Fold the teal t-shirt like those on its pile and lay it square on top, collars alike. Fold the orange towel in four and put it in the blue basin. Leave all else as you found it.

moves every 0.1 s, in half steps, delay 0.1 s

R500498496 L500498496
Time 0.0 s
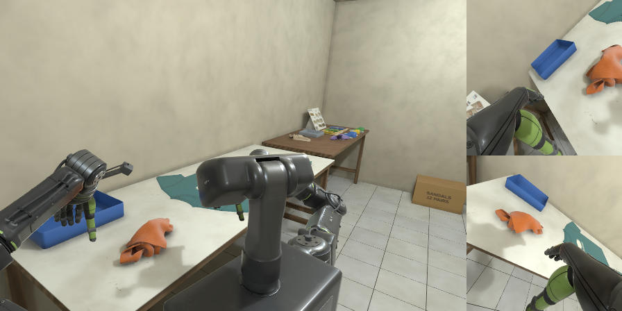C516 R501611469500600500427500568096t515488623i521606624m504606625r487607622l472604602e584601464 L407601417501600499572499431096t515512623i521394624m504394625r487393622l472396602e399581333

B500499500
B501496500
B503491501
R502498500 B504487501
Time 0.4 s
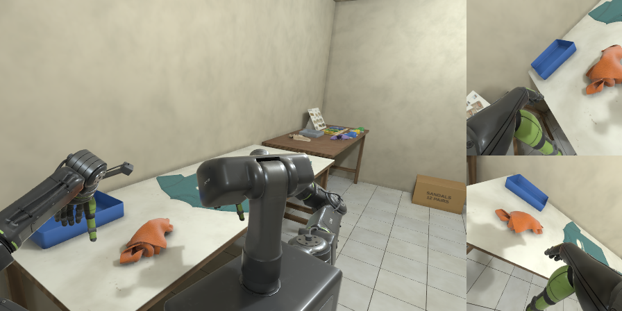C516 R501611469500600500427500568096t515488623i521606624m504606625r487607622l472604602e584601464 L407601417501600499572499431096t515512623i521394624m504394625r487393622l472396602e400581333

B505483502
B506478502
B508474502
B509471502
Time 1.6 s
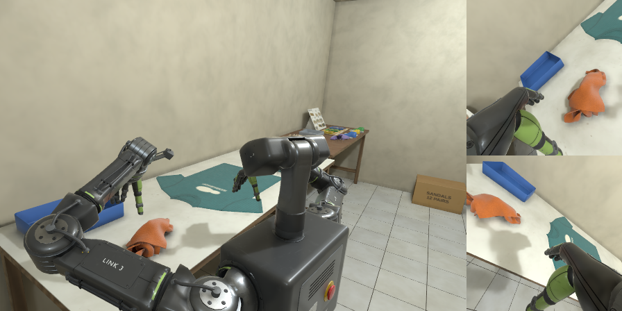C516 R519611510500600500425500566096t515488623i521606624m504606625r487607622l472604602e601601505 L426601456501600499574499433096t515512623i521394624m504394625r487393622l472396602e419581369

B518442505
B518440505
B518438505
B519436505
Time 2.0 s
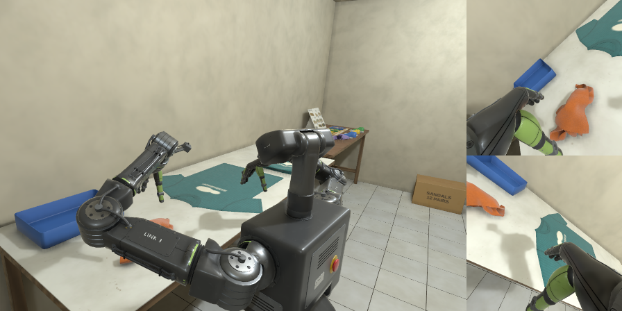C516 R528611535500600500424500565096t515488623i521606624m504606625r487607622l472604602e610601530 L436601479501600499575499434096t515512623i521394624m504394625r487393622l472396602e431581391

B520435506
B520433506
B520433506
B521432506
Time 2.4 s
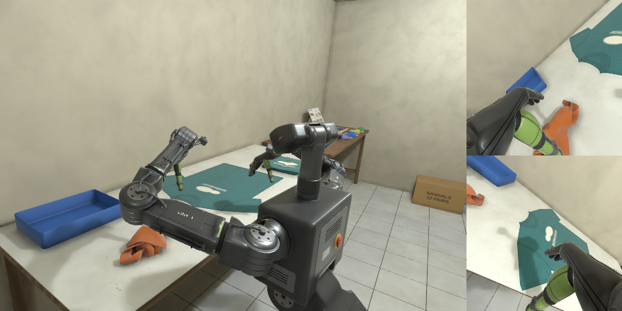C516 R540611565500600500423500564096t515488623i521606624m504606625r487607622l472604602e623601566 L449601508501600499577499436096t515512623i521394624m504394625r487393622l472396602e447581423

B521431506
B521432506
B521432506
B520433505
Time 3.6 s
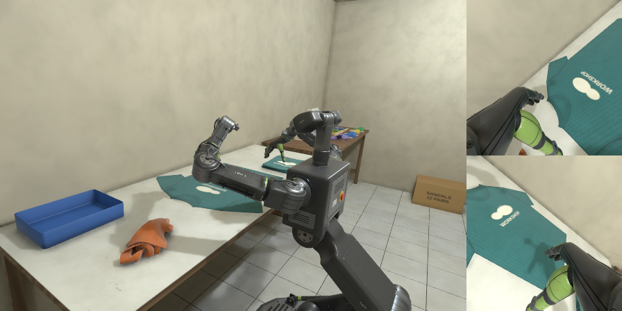C516 R566611644500600500420500560096t515488623i521606624m504606625r487607622l472604602e648601645 L478601582501600499580499440096t515512623i521394624m504394625r487393622l472396602e479581494

B516448504
B515451504
B514454504
B513457504
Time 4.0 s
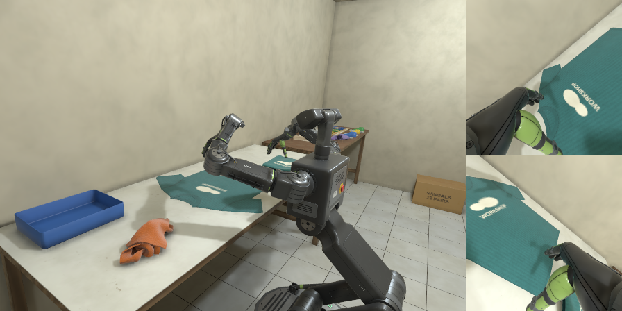C516 R573611668500600500419500558096t515488623i521606624m504606625r487607622l472604602e656601674 L486601605501600499581499441096t515512623i521394624m504394625r487393622l472396602e489581520

B512461504
B511464503
B509468502
B508472502
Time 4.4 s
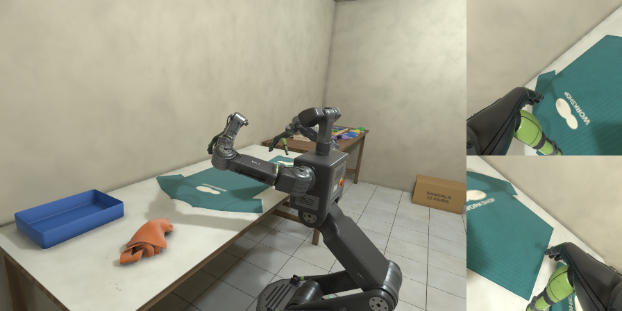C516 R577611682500600500418500558096t515488623i521606624m504606625r487607622l472604602e659601686 L491601618501600499581499441096t515512623i521394624m504394625r487393622l472396602e494581531

B507476502
B506480502
B505484502
B504489501
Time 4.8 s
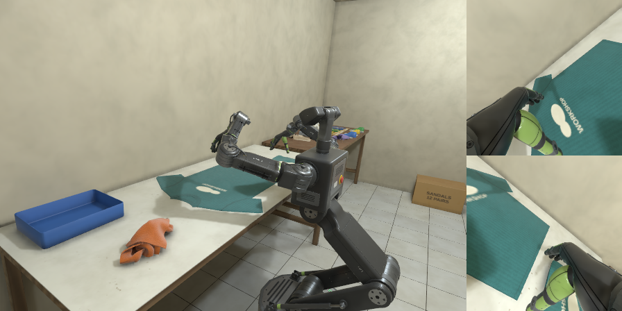C516 R580611691500600500418500557096t515488623i521606624m504606625r487607622l472604602e662601697 L494601627501600499581499442096t515512623i521394624m504394625r487393622l472396602e498581541

B502493501
hold
hold
hold
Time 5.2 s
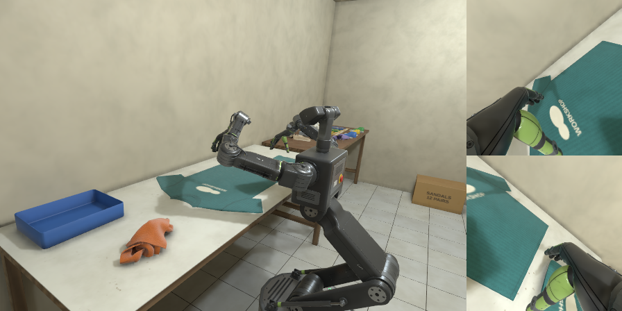C516 R581611694500600500418500557096t515488623i521606624m504606625r487607622l472604602e663601701 L495601629501600499582499442096t515512623i521394624m504394625r487393622l472396602e499581544

hold
hold
hold
R501498494
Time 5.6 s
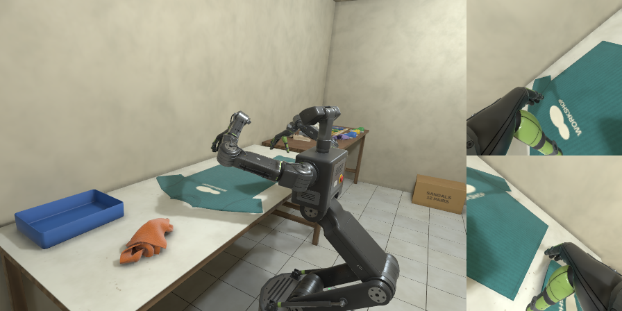C516 R580611694500600500418500557096t515488623i521606624m504606625r487607622l472604602e663601701 L495601629501600499582499442096t515512623i521394624m504394625r487393622l472396602e499581545

R495500489494500501500
R490502483487500505500
R486504476481500506500
R483506468473502507500
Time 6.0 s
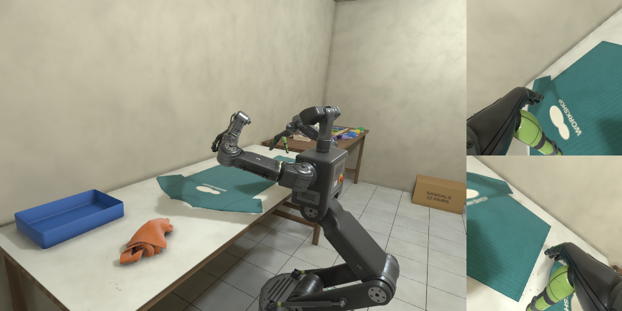C516 R579612691498600493418502557096t515488623i521606624m504606625r487607622l472604602e663601701 L494601629501600499582499442096t515512623i521394624m504394625r487393622l472396602e499581545

R476508459465504508500
R473506453459506508500
R472502447451506509500 L500498496
R470498440443508510500
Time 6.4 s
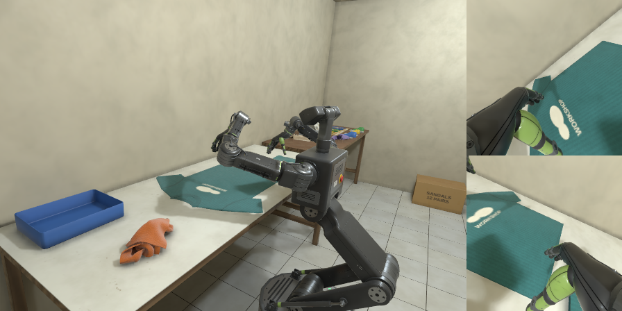C516 R573613681492594466419514557096t515488623i521606624m504606625r487607622l472604602e661603701 L495601629501600499582499442096t515512623i521394624m504394625r487393622l472396602e499581545

R467490436433512507500
R465480436425516504500
R464470440417520501500
R464460446410524496500
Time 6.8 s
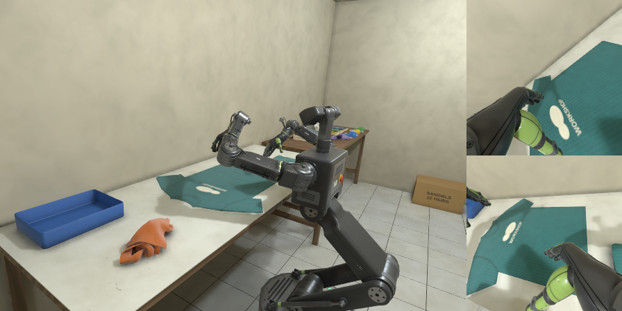C516 R565608665481557420425545549096t515488623i521606624m504606625r487607622l472604602e659607702 L495601629501600499582499442096t515512623i521394624m504394625r487393622l472396602e499581545

R462448458402526491500
R459440473395528486500e496516500
R456436497389530482500
R453436521382530475500
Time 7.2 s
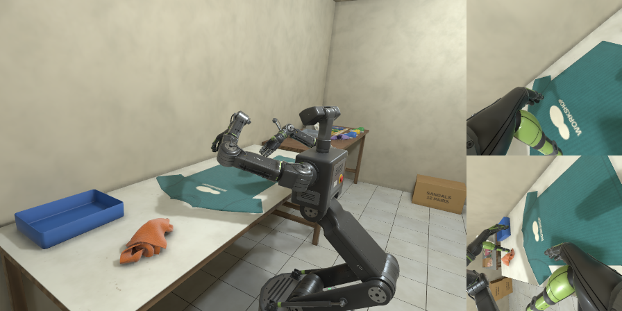C516 R556596658467497406437575520096t515488623i521606624m504606625r487607622l472604602e658610702 L494601629501600499582499442096t515512623i521394624m504394625r487393622l472396602e499581545

R451442539379528467500
R455454545380526459500e500514498
R458470550383522451500e506502499
R460488556381518447500e502494500
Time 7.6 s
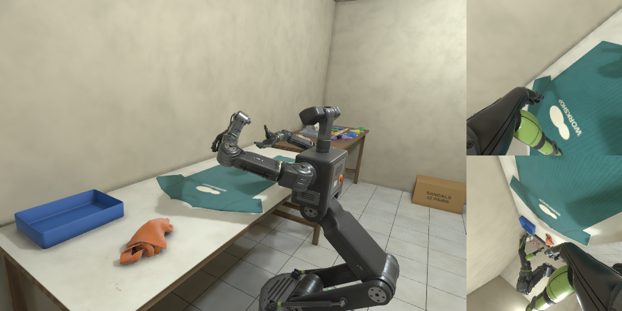C516 R545582669439440448458580456096t515488623i521606624m504606625r487607622l472604602e657614702 L494601629501600499582499442096t515512623i521394624m504394625r487393622l472396602e499581545

R459504564377516446500e502496500
R455506580374518452500e496496502
R453494597377526462500
R456494608381530469500
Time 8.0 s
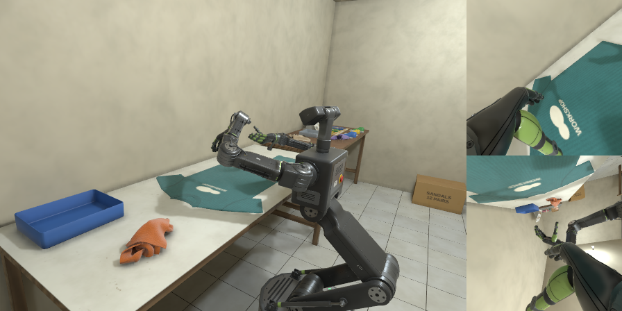C516 R532583692413456523468515407096t515488623i521606624m504606625r487607622l472604602e656613702 L495601629501600499582499442096t515512623i521394624m504394625r487393622l472396602e499581545

R462510605382530471500
R469528595382530471500
R477546580382530471500
R485560563384530473500
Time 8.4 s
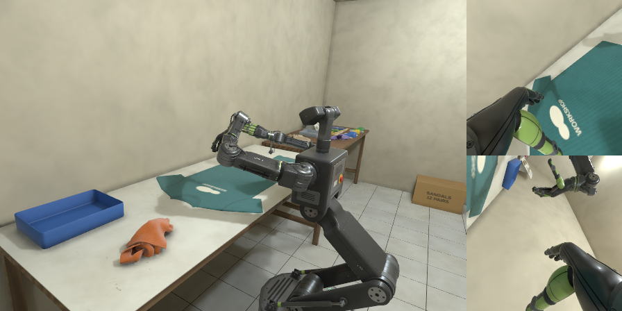C516 R525592715420516557444449435096t515488623i521606624m504606625r487607622l472604602e652611703 L495601629501600499582499442096t515512623i521394624m504394625r487393622l472396602e499581545

R493568542390528474500
R499564528402530473500
R504544523425532472500e471482505
R508522519447530472500e473472505
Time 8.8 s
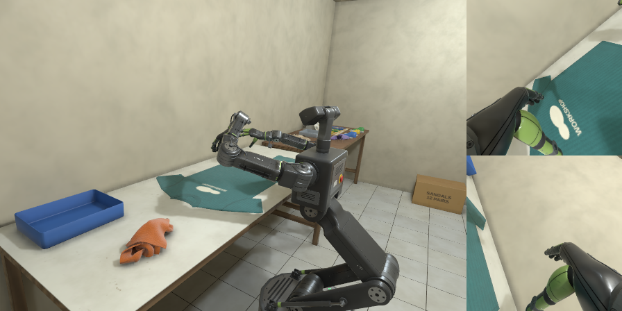C516 R525607722438565544425435489096t515488623i521606624m504606625r487607622l472604602e648610704 L495601629501600499582499442096t515512623i521394624m504394625r487393622l472396602e499581545

R515512514459528471500e471466505
R518512504463526472500e474470503
R522506498465524474500e474472503
R525504493469522474500e478472502 Le500498500
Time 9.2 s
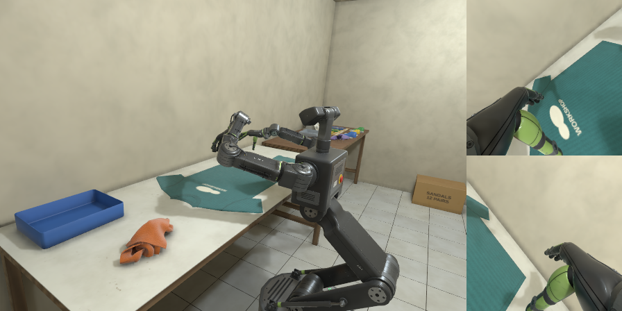C516 R529612724462588529414454525096t515488623i521606624m504606625r487607622l472604602e642604705 L495601629501600499582499442096t515512623i521394624m504394625r487393622l472396602e499581545

R527502489473520475500e478472500
R526498485474518477500e478474500
R526496483478516478500e484472498
R526494483482514480500
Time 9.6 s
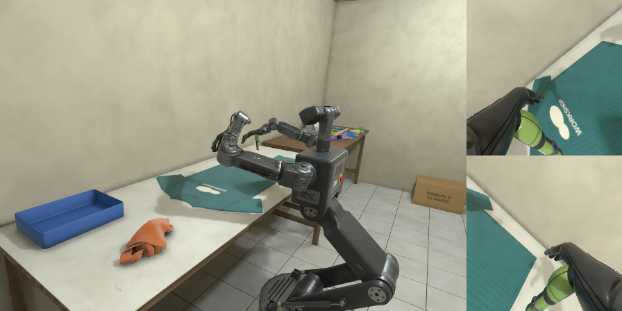C516 R536613721482597514413478545096t515488623i521606624m504606625r487607622l472604602e638598705 L495601629501600499582499442096t515512623i521394624m504394625r487393622l472396602e499580544

R524492485484512482500
R522490484487510487500
R518492486489508489500
R513494487491506489500e496482498
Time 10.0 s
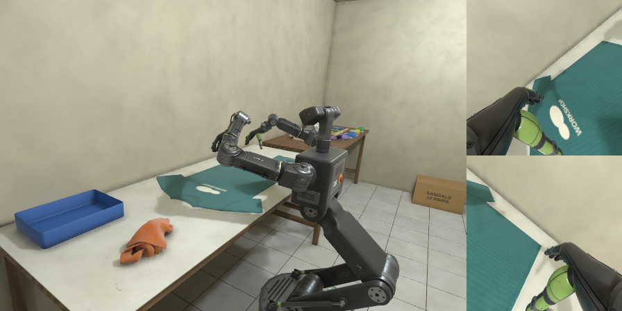C516 R542612718496600503416495555096t515488623i521606624m504606625r487607622l472604602e635593704 L495601629501600499582499442096t515512623i521394624m504394625r487393622l472396602e499581544

R511494491495504491500e498484498
R507494495e496496500
hold
R500498498500500500500
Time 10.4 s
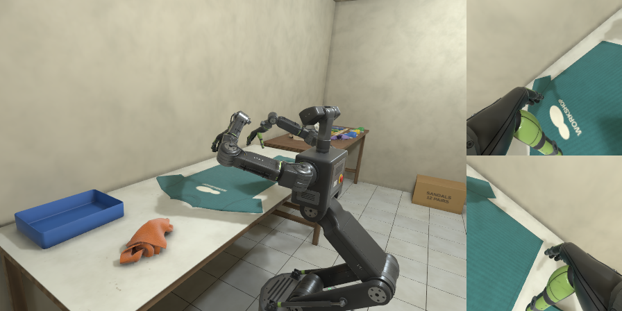C516 R543611717500600500417500556096t515488623i521606624m504606625r487607622l472604602e635591704 L495601629501600499582499442096t515512623i521394624m504394625r487393622l472396602e499580544

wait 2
R502496498
hold
R502496496
R502494496
R502494496
hold
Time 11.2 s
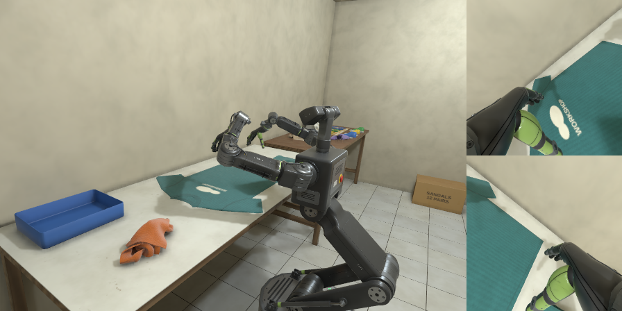C516 R544611717500600500417500556096t515488623i521606624m504606625r487607622l472604602e635591704 L495601629501600499582499442096t515512623i521394624m504394625r487393622l472396602e499580544

hold
R496498502t500501500i500499500m500499500r500499500 L489500495t500499500i500501500m500501500r500501500
R489498505i500499500m500499500r500497500l500498501 L473502491i500501500m500501500r500503500l500502501
R481500510t500507502i500497501m500498500 L455506485t500494502i500503501m500502500
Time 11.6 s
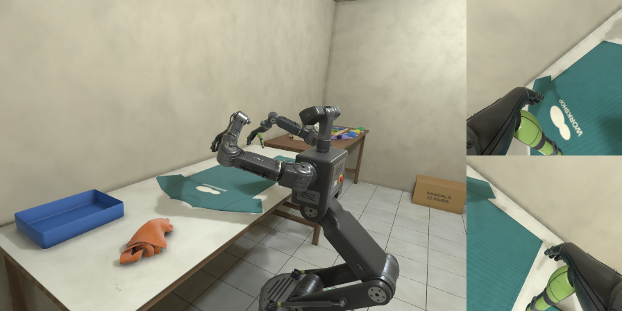C516 R543611717500600500417500556096t515489623i521605624m504606625r487606622l472604602e635591704 L493601629501600499582499442096t515511623i521395624m504394625r488394622l472396602e499581544

R474500513t500504501i500497501m500495500r500496500l500497502 L442508482t500496501i500503501m500504500r500504500l500503502
R470504515i500497501 L432512480t500497501i500503501m500504500
R468508519t500502500i500496500m500495500r500496500 L426518478t500497500i500504500m500505500r500504500
R468510521t500504501i500497501m500499500l500498501 L426522478t500496501i500503501m500501500l500502501
